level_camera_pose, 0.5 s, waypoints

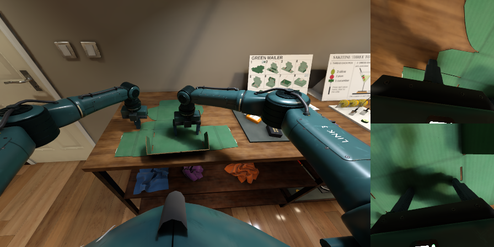R 7 442 433, 0 100 0, 100 0 9, 96. L -248 444 483, -9 100 4, 99 8 10, 0. Base. Camera 457, 0 66 75, 100 0 0
R502611358500600500600500509096 L438611371491600504599508510000 B500500500

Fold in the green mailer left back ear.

R502615358499600500600501509096 L440606372492600504599507510000
